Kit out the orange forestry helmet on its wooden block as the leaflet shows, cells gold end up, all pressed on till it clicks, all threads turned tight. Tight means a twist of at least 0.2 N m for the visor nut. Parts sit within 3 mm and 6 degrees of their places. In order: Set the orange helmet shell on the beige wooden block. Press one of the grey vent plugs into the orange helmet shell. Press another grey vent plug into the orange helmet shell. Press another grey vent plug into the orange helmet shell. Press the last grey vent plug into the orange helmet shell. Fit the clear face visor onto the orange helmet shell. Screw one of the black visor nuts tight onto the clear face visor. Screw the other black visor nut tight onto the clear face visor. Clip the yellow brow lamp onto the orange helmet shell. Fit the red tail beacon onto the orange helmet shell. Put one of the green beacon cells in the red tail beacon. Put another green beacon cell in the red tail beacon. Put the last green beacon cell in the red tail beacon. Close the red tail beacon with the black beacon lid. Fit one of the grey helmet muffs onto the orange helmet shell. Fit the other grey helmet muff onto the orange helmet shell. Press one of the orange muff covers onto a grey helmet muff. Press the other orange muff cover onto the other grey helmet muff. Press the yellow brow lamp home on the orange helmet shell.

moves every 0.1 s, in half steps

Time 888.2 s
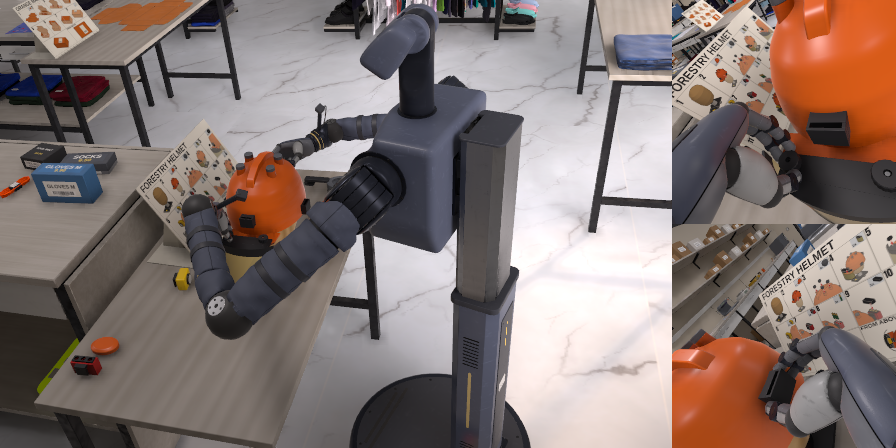C536 R439738654473518405404500527029t514524624i523568625m506568625r490543556l478542551e551720673 L408745586517597519531513406018t517469623i524435625m506437624r490458557l479459552e428716478

L496500502503590500500r499499499l500499499
L496500505503598500500
L499500504500598500500t500489497i499509498m500504499
L500498503500568500500t500497499i500503499m500501499l500501500
L502498501500534500500t500501500i500499500m500499500r500500501l500501501
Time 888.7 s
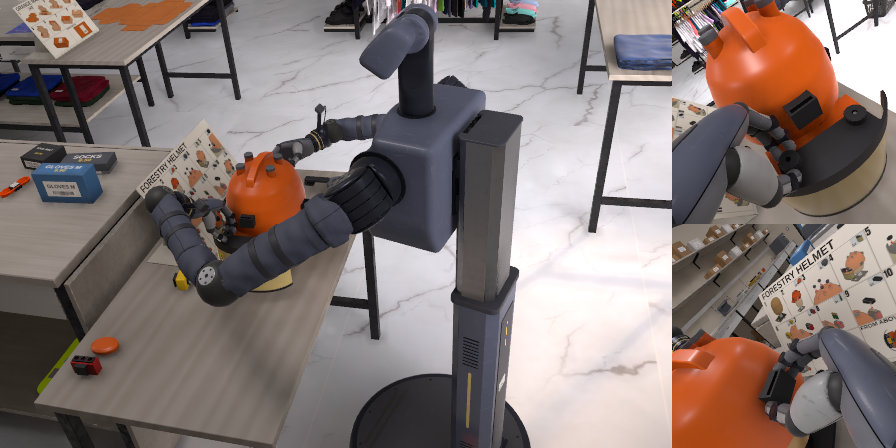C536 R439738654474518405404500527029t514524624i523568625m506568625r490543556l478542551e551720673 L407745586526597502453514413019t517469623i524434625m505437624r489457556l478459551e421713499

L501498498500506500500t500502500i500498500m500498500
L500500497500480500500t500503500i500497500m500497500
L501502496498438499500
L502502494498404499500
L505500494500398500500t500501500
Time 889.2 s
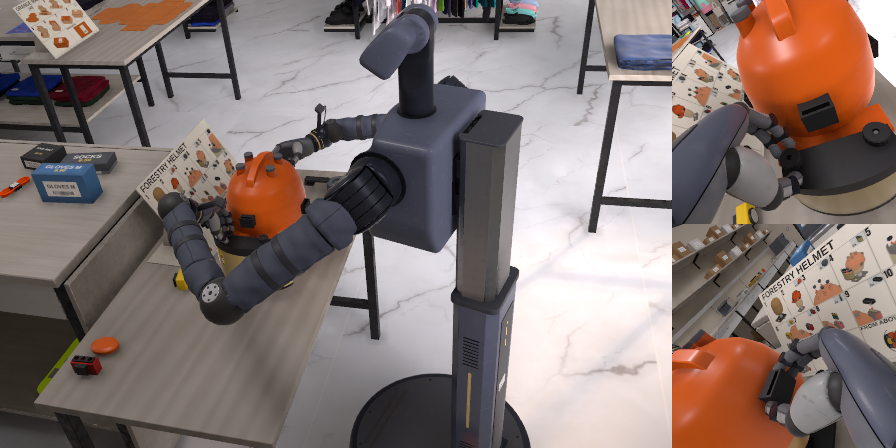C536 R439738654473518405404500527029t514524624i523568625m506568625r490543556l478542551e551720673 L407745585522597512499513401025t517472623i524430625m505433624r490458557l478459552e425715487

L508500496503406500500e544532435
L508500499503410500500t500501500i499501500e552558470
L507500501500408500500r500501501
L504500501500408500500t498502501i500502500m501499501r500502508l501502507e537556522
L505500504502400501500t499499501r500502509
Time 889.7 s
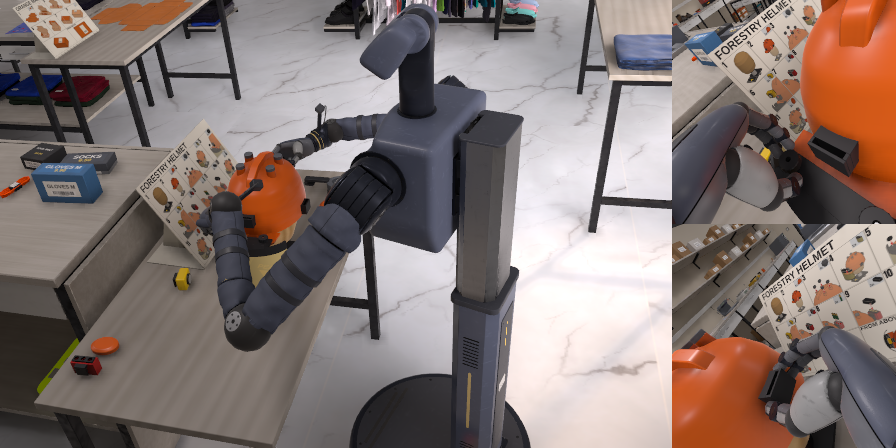C536 R439738654473518405404500527029t514524624i523568625m506568625r490543556l478542551e551720673 L408745585505596526575514435026t516473624i524432625m506433625r490460561l478461555e436727480

L505500504499392502500t500492499i500505499m501503500r500500504l501501504
L505498504499414502500t501485496i499508498m500507498r500499497l501499498
L503498502500452500500t502481494i498510497m500509497r500500497
L502500501500486500500r500500497
L500502500499508502500i499510497m500508497r500499497l500499498
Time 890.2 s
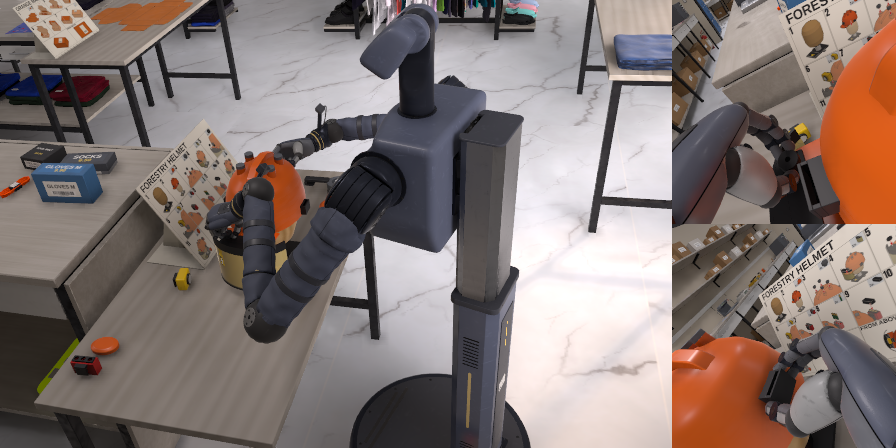C536 R439738654473518405404499527029t514524624i523568625m506568625r490543556l478542551e551720673 L408744586492596526597514479018t514468623i523434625m506436624r490459561l479460555e441738495

L498502499497544500500t503490497i499508498m500505498r500499497
L496502499497586500500m500504499r500499497l500499498
L494502501500602500500t502488497r500499497l500499498
L494500501501598498500t502485496i499509498m500505499
L494498501501592498500t502482494i499511497m499507497r500499498l500499498
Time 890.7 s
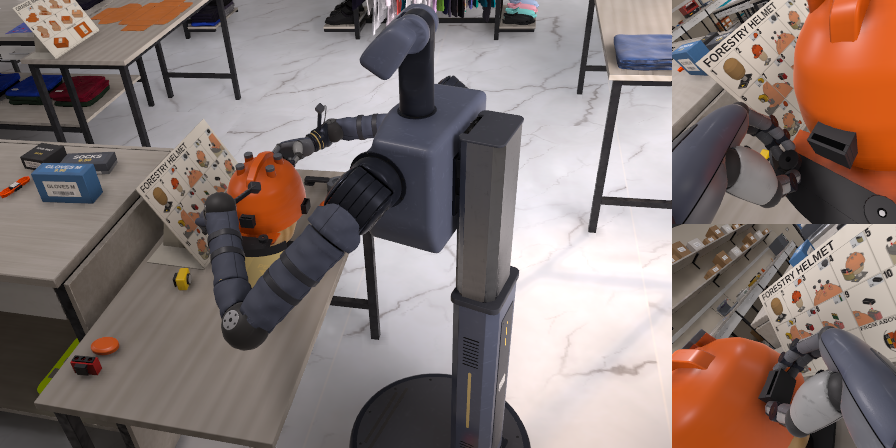C536 R439738654473518405404500527029t514524624i523568625m506568625r490543556l478542551e551720673 L408745586509597523561513422019t515469623i524434625m506436624r490458557l478458552e434725480

L493498502503590500500l500500499
L495500503503590500500t502482494i498512497m500508497
L496500505501596498500m500507498
L498500506501606498500
L501498506503598500500t501489497i499508498m500504499
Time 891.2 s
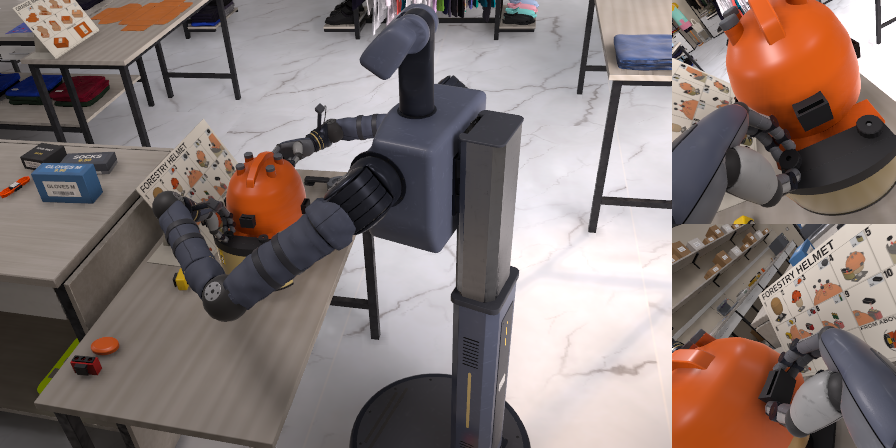C536 R439738654473518405404500527029t514524624i523568625m506568625r490543556l478542551e551720673 L407745586526596506468514406017t516468623i524434626m506438624r490457556l478458551e425717492

L500498503502562501500t500498500i500502500m500501500
L502498501500528500500t500501500i500499500m500499500
L501498498500510500500t499502500i500498500m500497500
Lt499503499i500497499m500496499
hold
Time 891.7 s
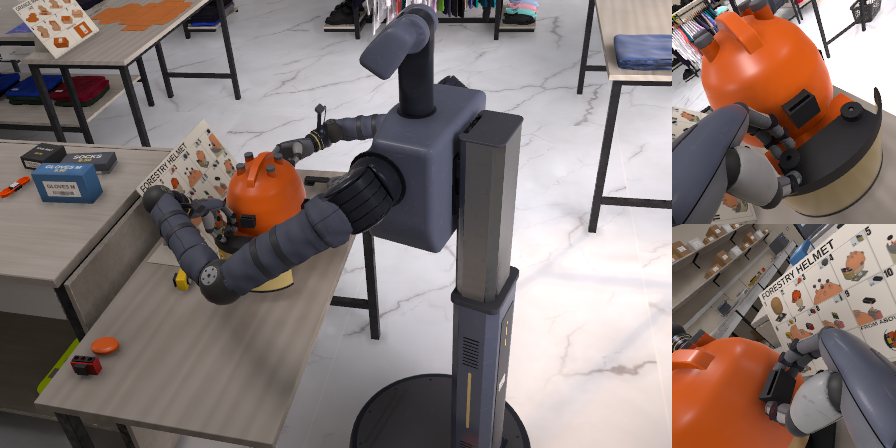C536 R439738654474518405404500527029t514524624i523568625m506568625r490543556l478542551e551720673 L407745586526596501449515415024t515471623i524430625m506434624r490457556l478458551e422715502

Lt500502500i500498500
Lt500502500i499500500r500501502l500500501
Lt500503501m501498501r500503503l500500503
L500500500500498500500t500503501i500501500r500502506l500501504
L500500500500490500500m500498501r500501504l501502506
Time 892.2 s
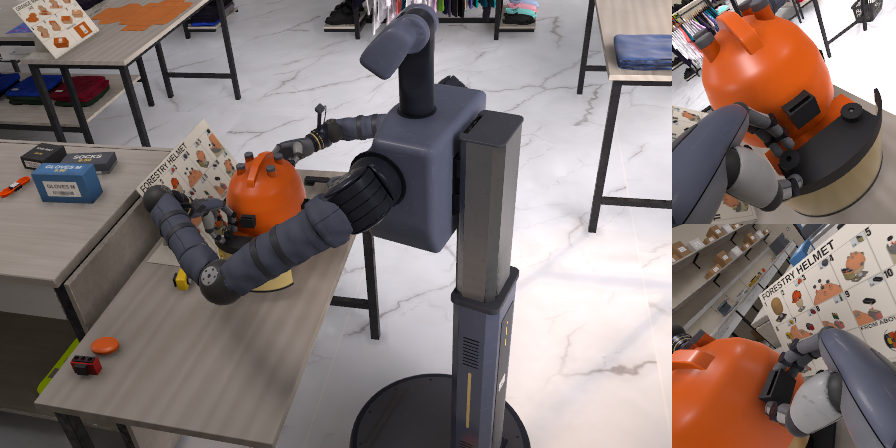C536 R439738654474518405404499527029t514524624i523568625m506568625r490543556l478542551e551720673 L407744586526597501451515414029t515474624i524430625m506432624r490460560l478459554e422715502

L501502498499468502500t500502501l501502504
L502504494499430502500r500500502l501501503
L503502492500402500500r500500502
L508502493501400498500t500503500r500500502e544528412
L508502496501406498500r500500502e546534442
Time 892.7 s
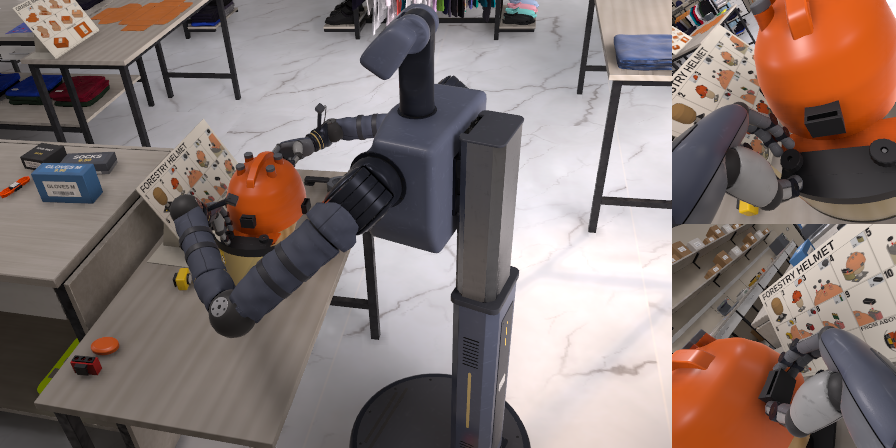C536 R439738654473518405404499527029t514524624i523568625m506568625r490543556l478542551e551720673 L408745585519597517520513403030t515475624i524430625m506431625r490460564l479460558e429720483

L506502499501408498500e540536466
L504502501502408501500
L506502502502406501500t501498501i500503500m501502501r500500502l500500501
L508502503502398501500t501495500m500501500r500500501
L506500505502394501500t501488498i499506499m500505499r500499498l500500498
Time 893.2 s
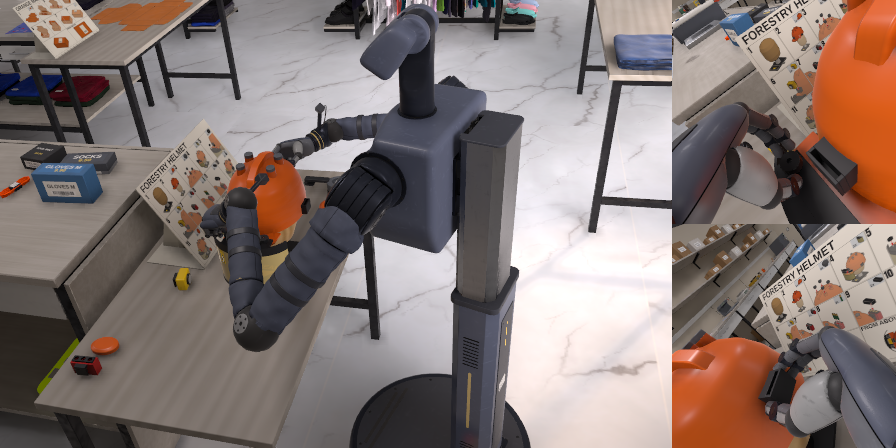C536 R439738654473518405404499527029t514524624i523568625m506568625r490543556l478542551e551720673 L409745586498596527588514455025t515472624i524433625m506432625r490460566l478461559e438732485

L505500504502420501500t502482495i499510498m500509497r500500497l501500497
L503500502500458500500t502481494i499510497m500510497r500500497
L500500500499490502500i499510497r500500497l501499498
L498500499499514502500t503483494i498511497m499508497r500500497l501500498
L496502499497552500500r500500497l500500498
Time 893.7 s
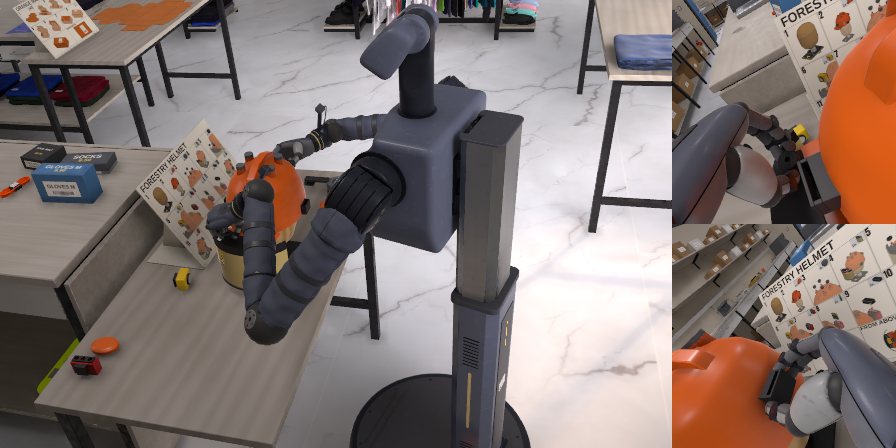C536 R439738654473518405404499527029t514524624i523568625m506568625r490543556l478542551e551720673 L409745586493596526595515471018t514468623i524435625m506436624r490460561l479460555e442738494

L494502498497590500500r500500497l500500498
L494500498500602500500l500500498
L493500499501598498500r500499497l500499498
L494500501501592498500
L493500502501590498500
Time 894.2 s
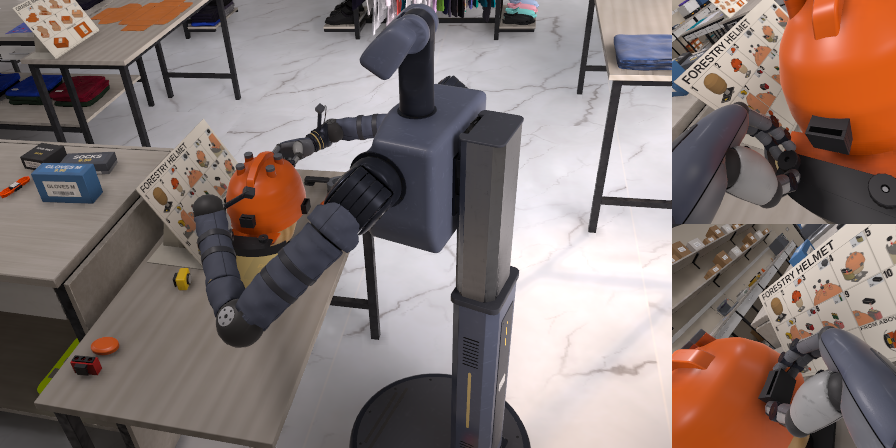C536 R439738654473518405404500527029t514524624i523568625m506568625r490543556l478542551e551720673 L408745585515597520537514408018t515468623i524435625m505436624r490459557l479459552e432722479

L493498502501592498500r499499499l500499499e469478542
L495498503500598500500
L498500506502606501500
L499498504503592500500t501492498i499506498m500504499
L500498503501556498500t499500500i500501500m500500501r501500500
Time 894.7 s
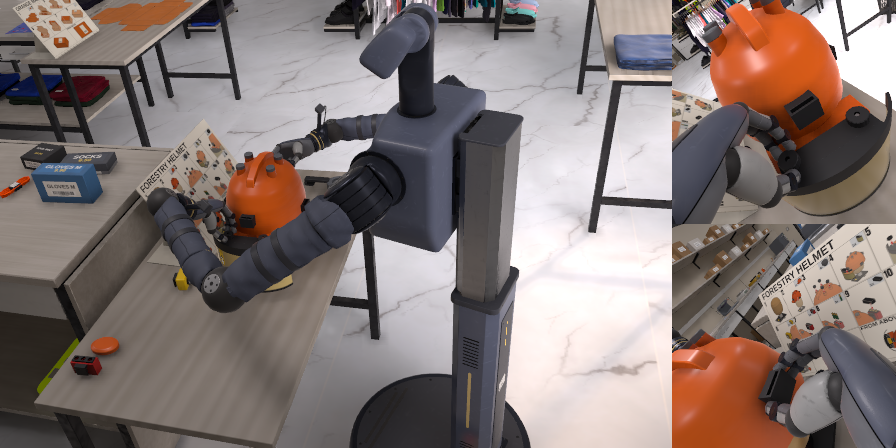C536 R439738654474518405404500527029t514524624i523568625m506568625r490543556l478542551e551720673 L407745586525597503455515412019t515469623i524434625m505436624r490458556l478458551e424717498

L502498501t500501500i500499500m500498500
L501498498500496500500t500502500i500497500m500497500
L502500497500464500500t500502500i500497500m500496500
L501502496497422500500m500498500
L505502494498400499500t500502500r500501501l500501501
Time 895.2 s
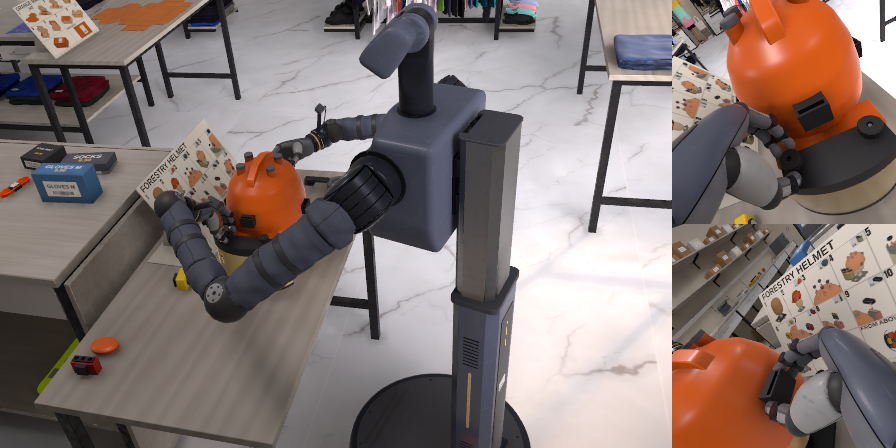C536 R439738654474518405404500527029t514524624i523568625m505568625r490543556l478542551e551720673 L407745586523597510488513402025t515471623i524431626m505432625r491458556l478458551e425718492

L507500495503400500500t500503500e553546427
L507500498503404500500e560562461
L506502499500402500500
L504502501500402500500e547552509
L506500502502398501500i499502500m501500501r499501509l501502507
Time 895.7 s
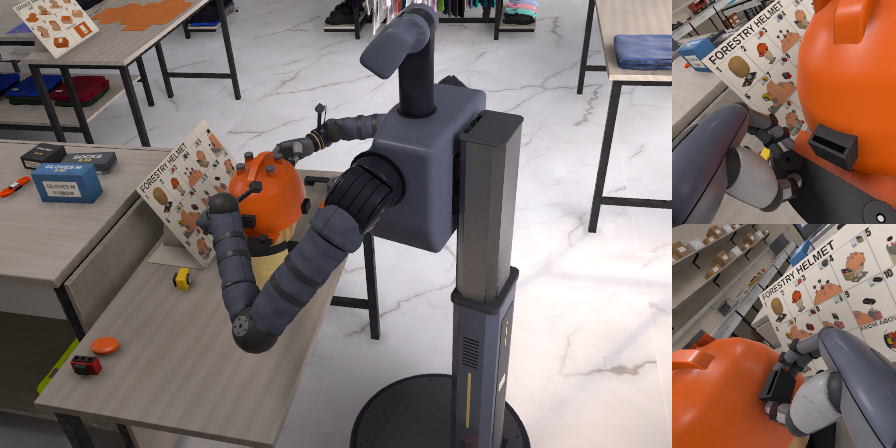C536 R439738654473518405404500527029t514524624i523568625m505568625r490543556l478542551e551720673 L408745585506596526571514431027t515473623i524431626m505432625r491459558l478459552e438731482

L506500502502392501500t501494499i499506498m501503499r499500507l501501506
L505500504502404501500t501488498i499508498m500506498r499499502l501500502
L505500504500440500500t502482496i499509498m500508497r500500497l501500498
L502500501497476500500t502484495i499509498m500506498r500500497l501500498
L498500499497500500500t503484495i499511497m500508498r500500497l500500498
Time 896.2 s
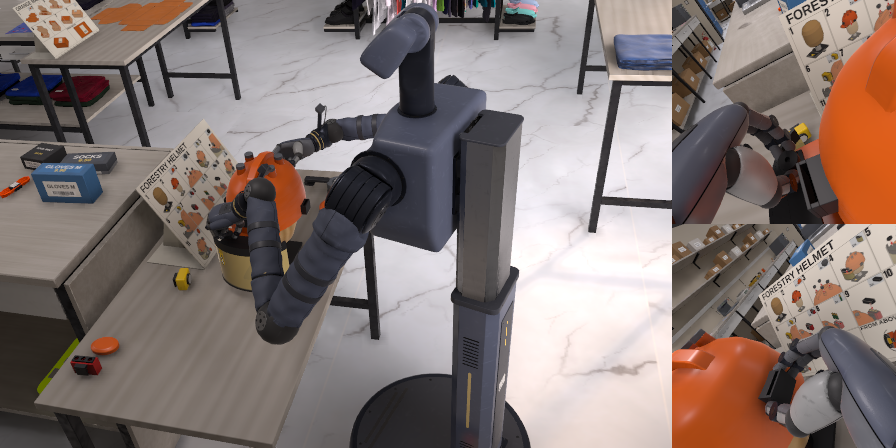C536 R439738654473518405404499527029t514524624i523568625m505568625r490543556l478542551e551720673 L409745586491596526597515480018t515468623i524434625m506436624r490460561l479461555e447742498

L496500499500530500500t502490497i499509498m500506499l500500498
L496502499500570500500m500505499r500499497l500500498
L496502499497598500500t502487496i498509498m500505498r500499497l500499498
L496500499498604499500t502484495i498510497m500506497l500499498
L494500501501600498500t502483495r500499498
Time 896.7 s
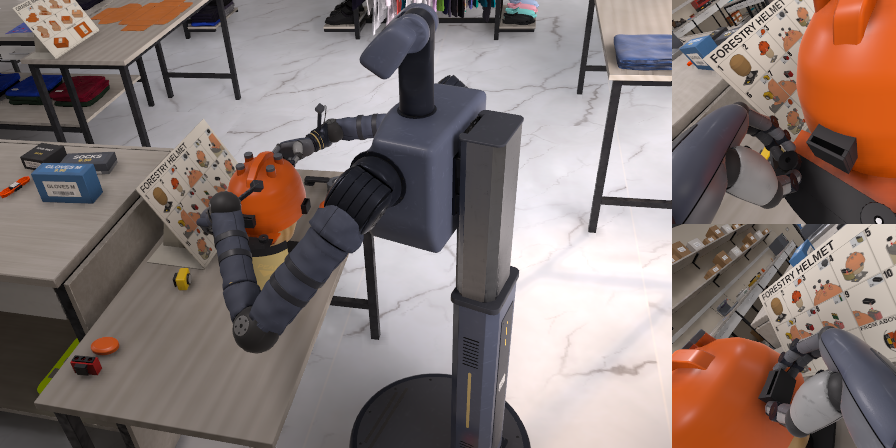C536 R439738654473518405404500527029t514524624i523568625m505568625r490543556l478542551e551720673 L408745586507597524565514425018t516469623i524435625m506437624r490459557l478460552e439731483

L494500501503596500500l500499499
L496500502503596500500t501482494i499512497m500507498r500499499
L495500503500600500500r500499499e460478563
L495500506500608500500
L498498506501602498500t500490497i498508498m500505498
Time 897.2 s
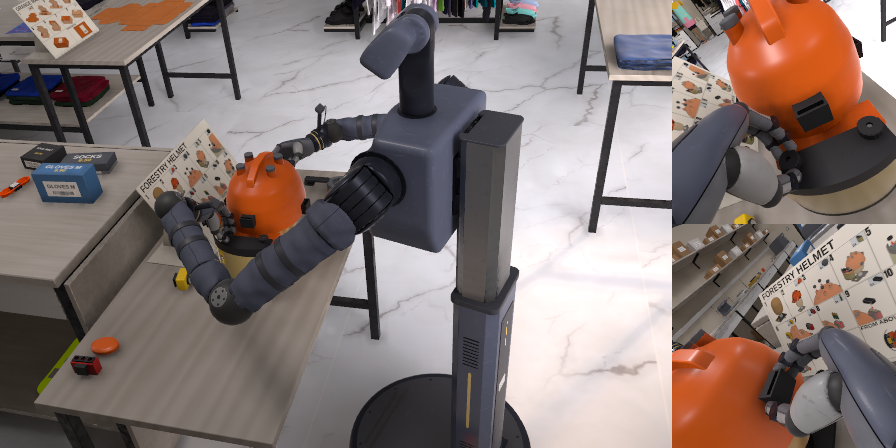C536 R439738654473518405404500527029t514524624i523568625m505568625r490543556l478542551e551720673 L407745586525597506470514406018t516468623i525435626m506437624r490457556l478459551e427721493

L500498503501566498500t500498500i499501500m500501500
L502498501500528500500t500501500i500499500m500499500r500501500
L501500498499500502500t500502500i500497500m500497500
L501500496500470500500t500503500i500496500m500496500
L502502494500426500500
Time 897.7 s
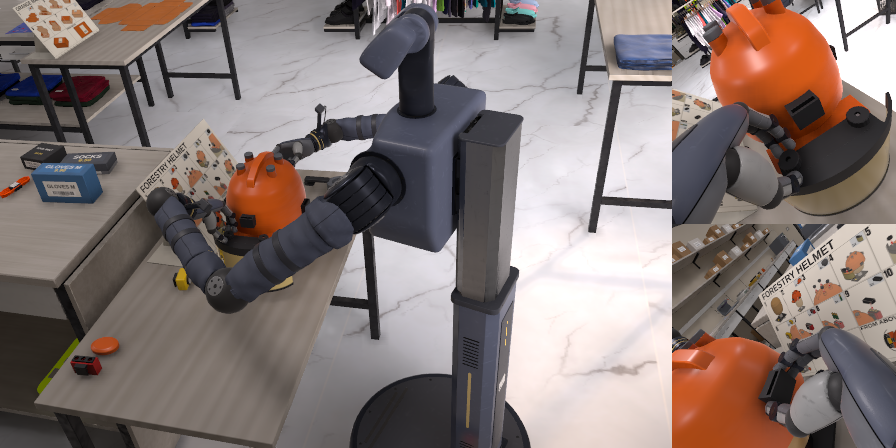C536 R439738654474518405404500527029t514524624i523568625m505568625r490543556l478542551e551720673 L407745586525597505466514407025t517471624i524431626m506433625r490458556l478459551e425719500

L504502495500398500500t500502500
L507500495503394500500e552538416
L507500498503398500500t500502500e554544448
L506502499500400500500t500502500
L507502501500402500500e545550508
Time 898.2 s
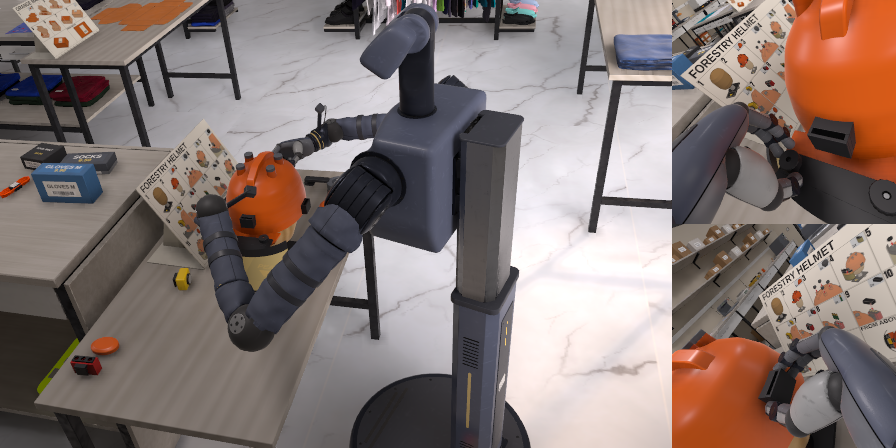C536 R439738654473518405404499527029t514524624i523568625m505568625r490543556l478542551e551720673 L408745585510597524557514419027t516473623i524430626m506432625r490458556l478459551e437729482

L506500502502400501500t499500500i499504499r500501510l501502508
L505500504502394501500t500493499i499507498m500503499r500501508l501502507
L505500504502404501500t500488498i499509498m500506499r500500503l500501502
L505498504500438500500t501483495i499510497m499508497r500500497l500500498
L502498501499474502500
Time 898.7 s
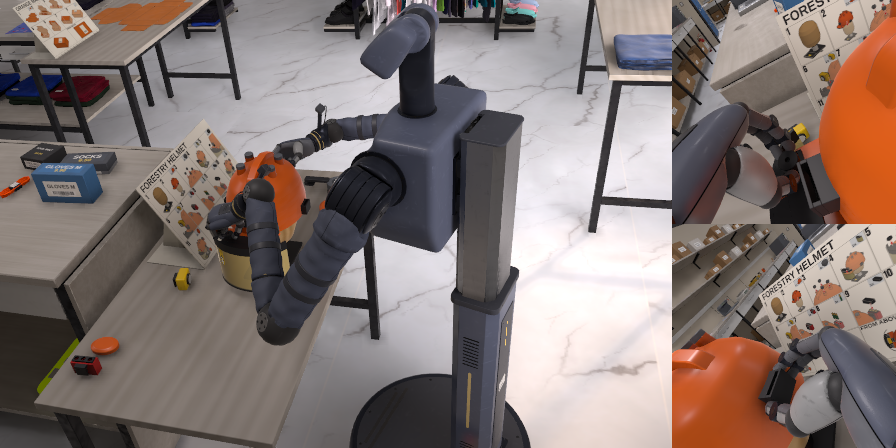C536 R439738654473518405404500527029t514524624i523568625m505568625r490543556l478542551e551720673 L409745586491596526597515479019t514468623i524434625m506436624r490459561l479460555e447742498

L497500500499500502500t503485496i498510498m500507498r500500497l501499498
L496500499500526500500t503490498i499508498m500504499l501499498
L494502498498566499500r499499497l500499498
L496502499497596500500t502487497i499509498m500504499l500500498
L496502499500602500500t501485495i498509497m500505498l500499498
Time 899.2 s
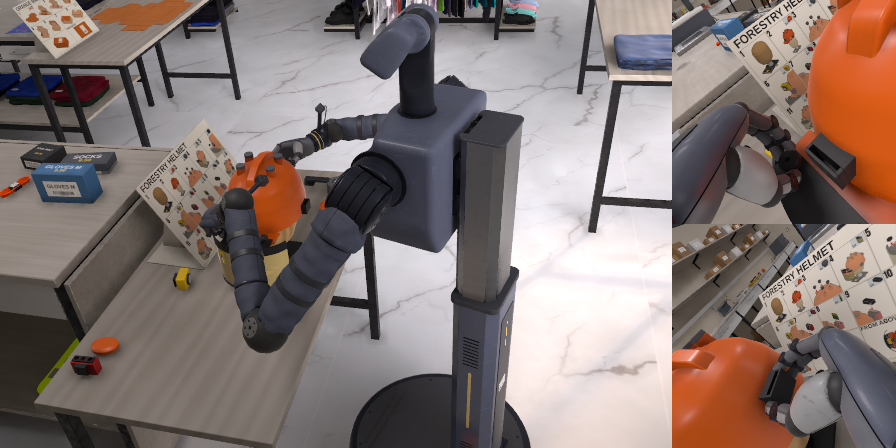C536 R439738654473518405404499527029t514524624i523568625m505568625r490543556l478542551e551720673 L408745586504597525573514433018t516469624i524435625m506436624r490459558l479459552e442736487

L494500501501600498500t501483494i498511497m500506498r500499498
L493500502501598498500l500499499
L493498502503598500500t501482494i498513497m500508498r500499499
L495500503503602500500r500499499
L498500506500610500500
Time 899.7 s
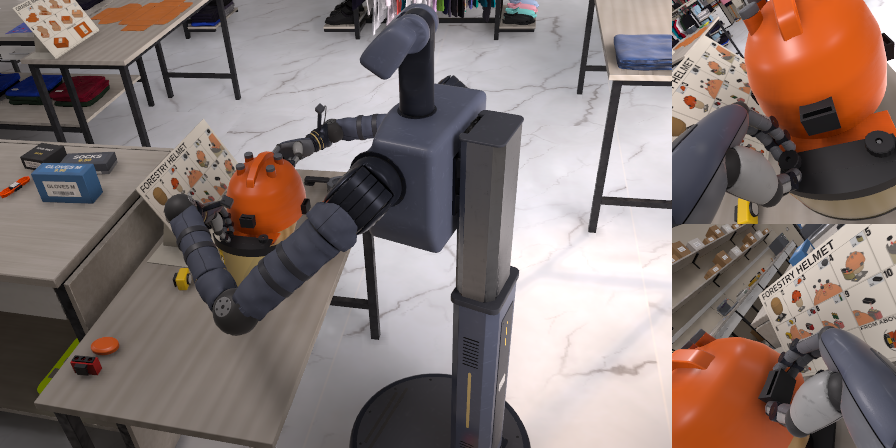C536 R439738654473518405404500527029t514524624i523568625m505568625r490543556l478542551e551720673 L408745586523597511490514401018t517468623i523434626m506437625r490457556l478458551e430723487

L498500506500602500500t500489497i499508498m500504498
L499498504501568498500t500498499i500501499m500501499
L502498501500532500500t500501500i500499500m500498500r500501500
L503500500500510500500t500502500i500497500m500497500
L501500498t500503500i500496500m500496500
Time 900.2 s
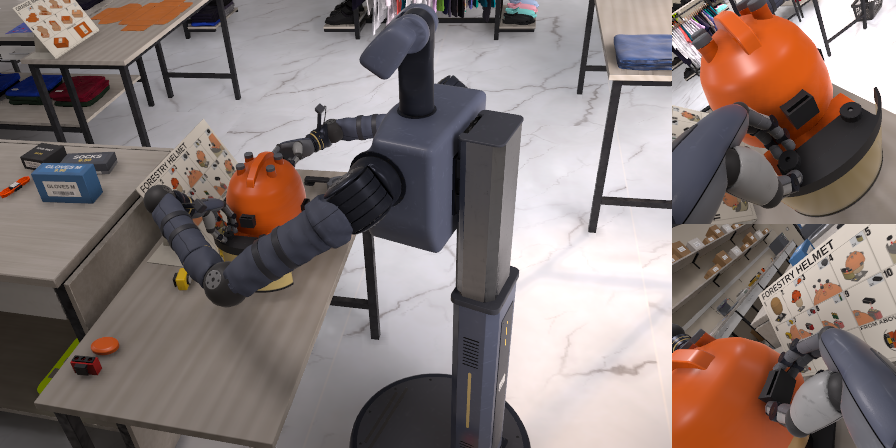C536 R439738654473518405404500527029t514524624i523568625m505568625r490543556l478542551e551720673 L408745586526597501450514415023t517470624i524432626m506434624r490458556l478458551e424718503

hold
Lm500498500
L500500500500498500500t500502500r500500501l500500501
L500500500500490500500t499502501r500500503l500501501
L501500498500468500500i500501500r500501503l500501501
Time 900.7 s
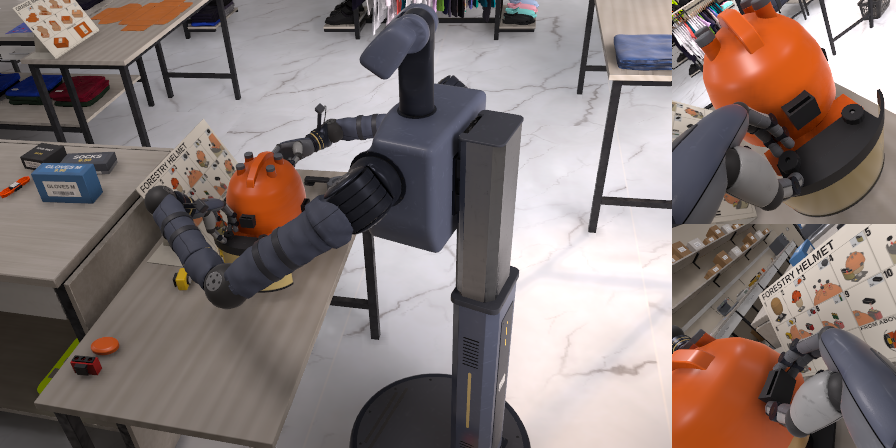C536 R439738654473518405404500527029t514524624i523568625m505568625r490543556l478542551e551720673 L408745586526597503455514412028t517473624i524429626m506432624r490458558l478459552e424718502

L501502496500428500500t499502501l500500501
L503502492500398500500t499502500r500500502l500500502e546536401
L506502492500394500500r500500502e558548421
L507502498501398498500t500503500e556546450
L507502501501400498500t500503500r500500502l501500501
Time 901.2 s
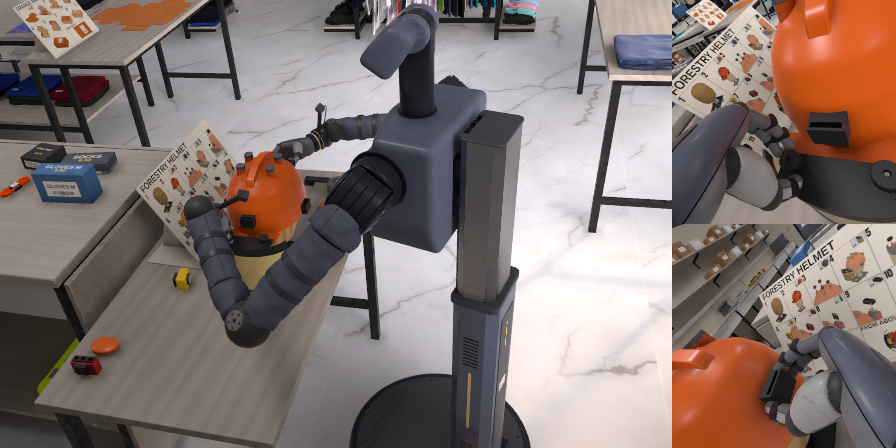C536 R439738654473518405404499527029t514524624i523568625m505568625r490543556l478542551e551720673 L408745585515597521541514410029t515475624i524430626m506432624r490459561l478459554e435728483

L506502502500402500500r500500501e546550506
L506502502502400501500t500499500i500502499m501499500r500501505l501502505
L505502504500392500500t501492499i500506499m500502500r500501503l501502504
L505500504500404500500t501486497i499508498m500505499r500500499l501500500
L505500504499440502500t502482495i499509498m500508498l501500497
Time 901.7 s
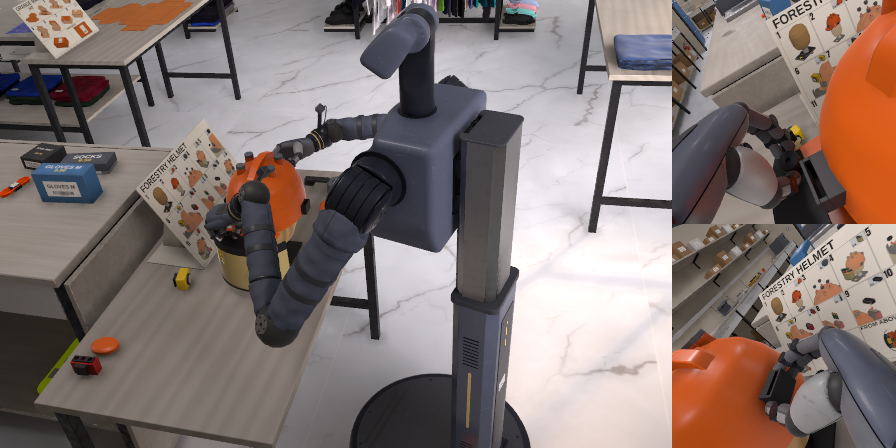C536 R440738654473518405404500527029t514524624i523568625m505568625r490543556l478542551e551720673 L409745586493596526596514475020t514469623i524434625m506434624r490460563l479460557e447742496

L502500501499476502500t502484495i499509498m500507498
L498500499500500500500t503484495i499511497m500507498r500500497l500500498
L497500500500530500500t503490498i499508498m500504499l500500498
L496502499497570500500r500500497l500500498
Rt506543480m500478490 L496502499497598500500t502489497r500499497l500499498
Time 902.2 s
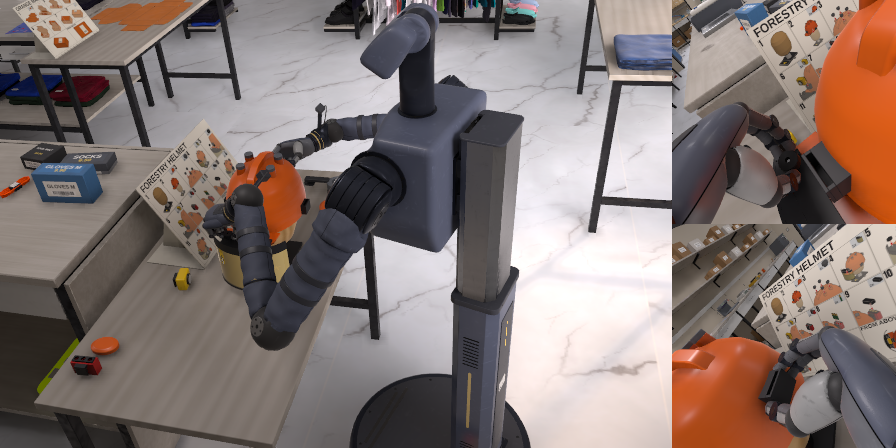C536 R439738654473518405404499527029t514524624i523568625m506568625r490543556l478542551e551720673 L409745586500597525584514447019t516469623i524435625m506436624r491460559l479460553e445740492

L496502499500602500500t501487496i498508498m500504499
L494500501503600500500t501484495i498510497m500505498l500499499
L493498502501600498500t501483494r499499499l500499499
L493498502501598498500t501482494i498512497m500507498r499499499e455464531
L495498503503602500500l500499499
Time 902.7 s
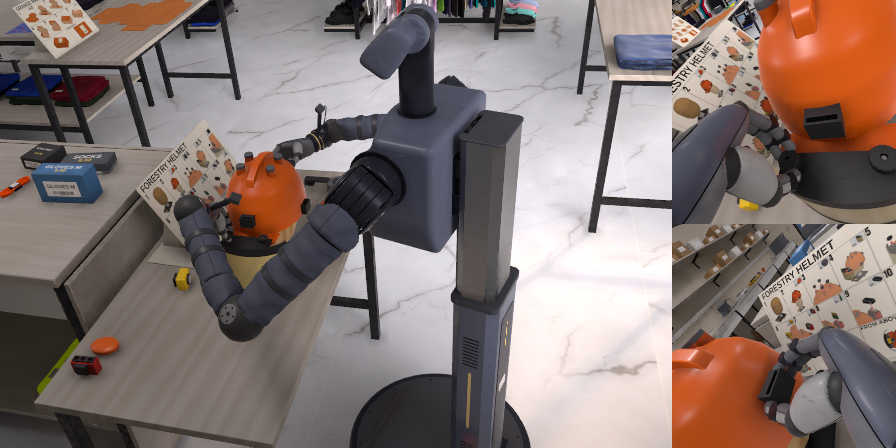C536 R439738654473518405404500527029t515524624i524568625m507568625r490543556l478542551e551720673 L408745586521597515508513401018t516468623i524434625m506436624r490458557l478459551e432725485

L498500506501612498500
L498498506501600498500t500490497i499507498m500504498
L499496504501562498500t500499500i500501500m500500499
L502498501500524500500t500501500i500499500m500499500l500501500
L502498497500498500500t500502500i500497500m500497500
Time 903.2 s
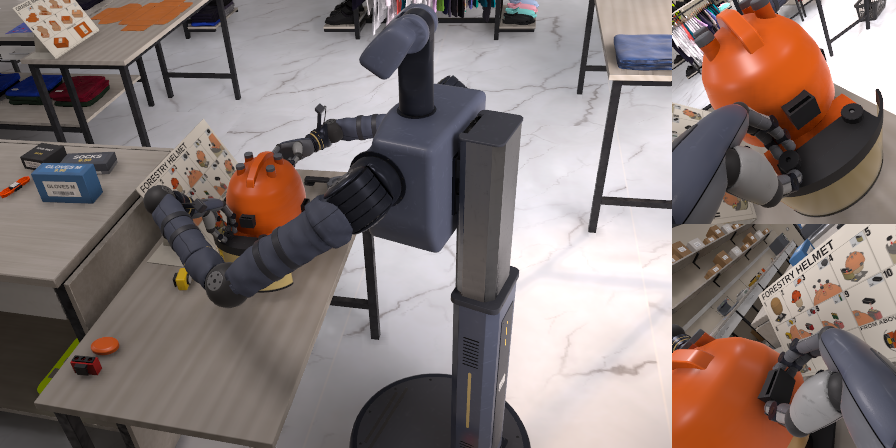C536 R439738654473518405404500527029t515524624i524568625m507568625r490543556l478542551e551720673 L407745586526597501451514414021t517470624i524433626m506435624r490458557l478458551e424719504

L502500497500466500500t500503499i500497499m500497500
L501502496499422502500
L505502494500398500500t500501500i500499500e547536402
L508500493501396498500t499502500r500500502l501500501e558546424
L505500497500398500500t499502501r500501502l501501503e556546452
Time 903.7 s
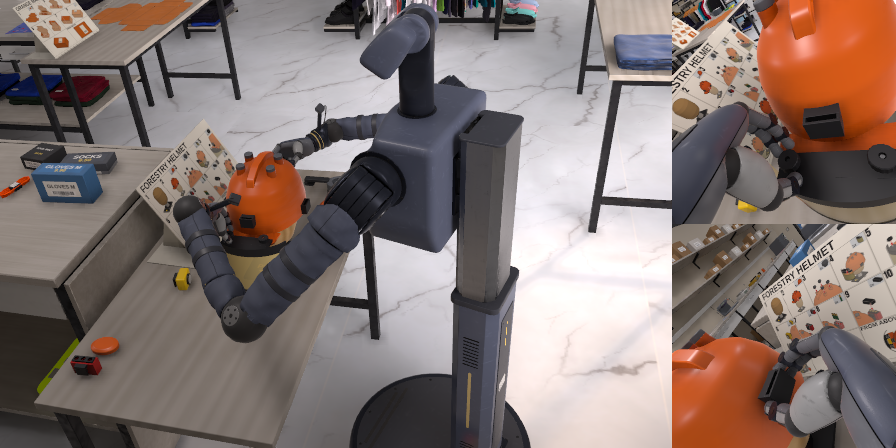C536 R439738654473518405404499527029t515524624i524568625m507568625r490543556l478542551e551720673 L408745585518597518525514404027t516473623i524430625m506432624r490458558l478459552e433726486

L506500499500398500500t499502501m500499501r500502503l501501503
L506500502502398501500t499502501i500502500r500502507l501502507e548552510
L506500502502396501500t500499500r500501507
L506502502500392500500t501491498i499505499m500504499r500499503l500500503
L505500504500410500500t501485496i499507498m500507498r500499498l500499498
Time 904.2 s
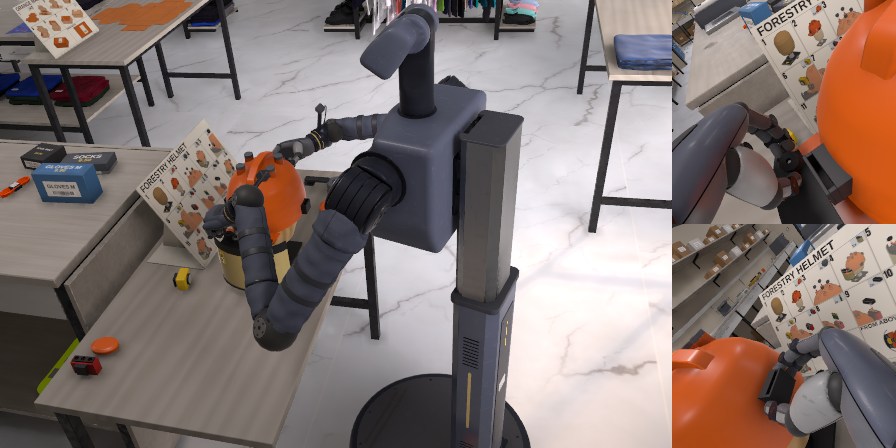C536 R439738654473518405404499527029t515524624i524568625m507568625r490543556l478542551e551720673 L408745586498596527590514458025t515472624i523433625m506432625r490460565l479461559e446741492

L503500502499446502500t502482495i499509498m500509497l501500497
Li499509497r500500497l501499497
L498500499497504500500t503484495i499510497m500508497r500500497l501499498
L496500499498536499500t502490498i499507499m500504499l500500498
L496502499498574499500r500499497l500500498
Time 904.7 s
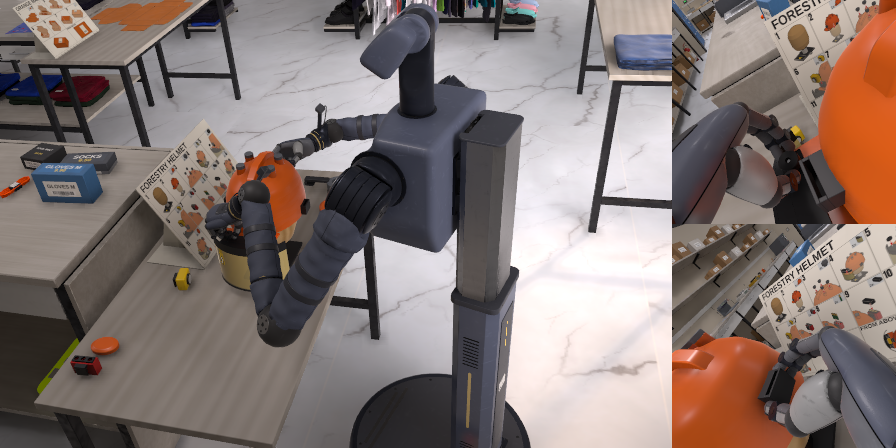C536 R439738654473518405404499527029t515524624i524568625m507568625r490543556l478542551e551720673 L408745586496596526592514462019t516469623i524434625m506436624r490459560l479460554e448743496

L496502499500598500500t502487496i499508498m500504499l500500498
L494502498500606500500t501485495i499509497m500506498r500499497l500499498
L494500501500604500500t501483494i499510497m500507498l500499498
L493498502503602500500r500499498
L493498502503604500500l500499499e454464538
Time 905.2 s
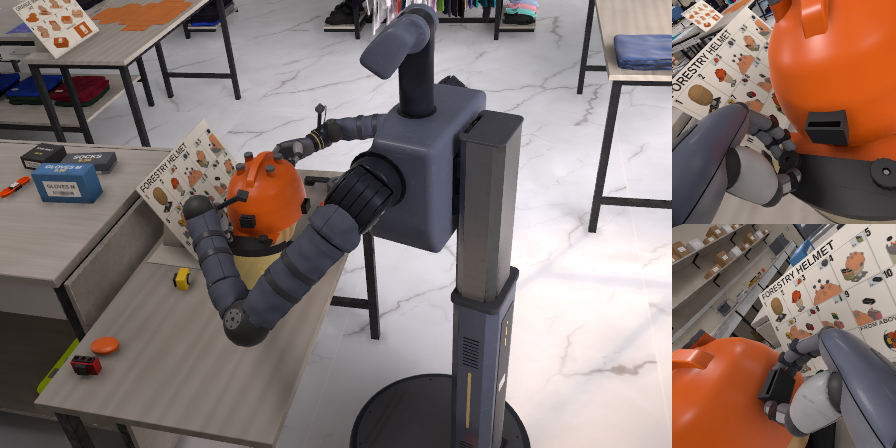C536 R439738654473518405404500527029t515524624i524568625m507568625r490543556l478542551e551720673 L408745586516597519531513406018t516468623i524434625m506436624r490458557l478459551e434727484

L495498503501608498500r500499499
L498500506501614498500t500486495i498510497m500506497
L498498506503590500500t500494498i499504499m500503499
L500496503501550498500t500501500i500499500m500499500
L503498500500514500500t500501500i500498500m500498500
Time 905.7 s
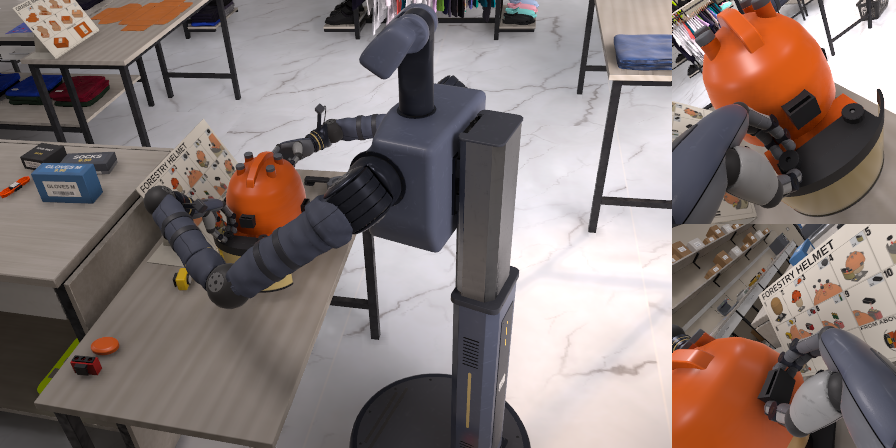C536 R439738654474518405404500527029t515524624i524568625m507568625r490543556l478542551e551720673 L407745586526597501451514414021t517470623i524433625m506435624r490457556l478458551e425719504

L501500498500492500500t500502500i500497500m500497500
L501500496500454500500t500502500i500497500m500497500
L504502495498412499500
L505500494500394500500i501500500
L507500495502398501500t500501500i500501500
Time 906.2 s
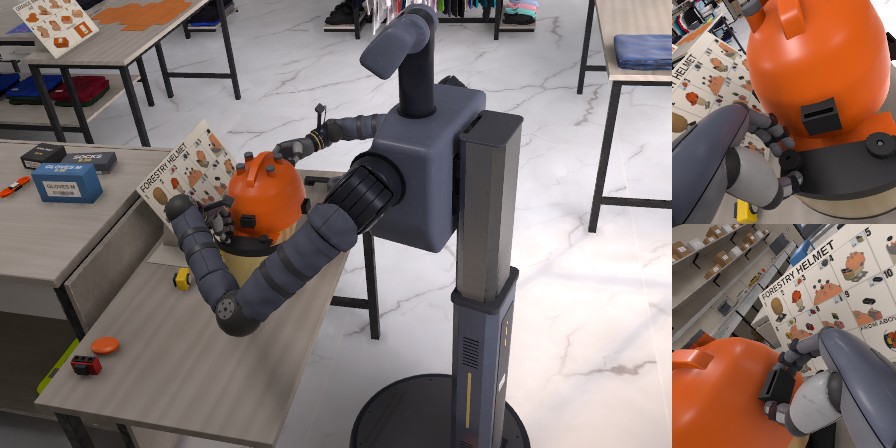C536 R439738654473518405404499527029t515524624i524568625m507568625r490543556l478542551e551720673 L408745585520597516512513402026t517471623i525430625m506432624r490457556l478458551e431724488

L507500498500404500500t500502500r500501501l500501501e543528450
L506500499501404498500t499503500r500502503l501502502
L506500502502402501500t498502501i499502500m500501501r500502510l501502509
L506500502502396501500t499498500m500500501l501501507e546564555
L505500504500390500500t500491499i499505499m500503499r500500503l500500503
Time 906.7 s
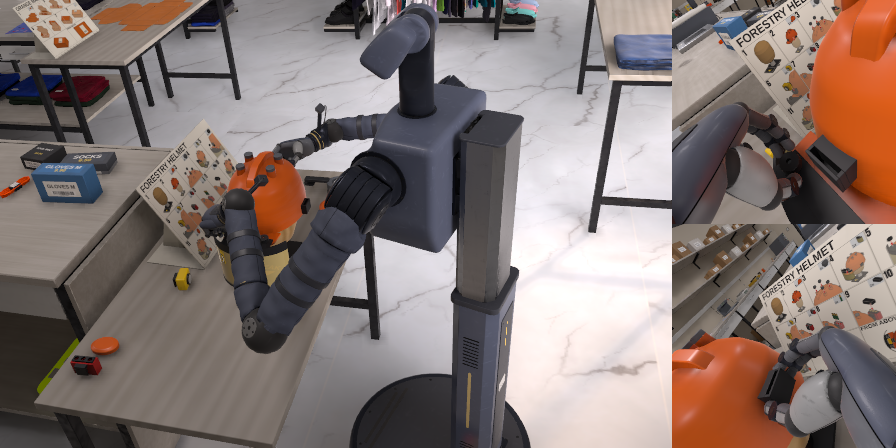C536 R439738654473518405404499527029t515524624i524568625m507568625r490543556l478542551e551720673 L408745586500596527586514451025t515472624i523432625m506432625r490460565l479461559e442736486

L503500502500414500500t501484496i499508498m500507497r500500497l500500497
L503498502499452502500t502482495i499510498m500509497r500500497l501500497
L500500500499486502500i499510497r500500497l501499498
L498500499499508502500t504483495i499511497m500507498r500500497l501499498
L497502500497542500500t504487496i499509497m500505498l500500498
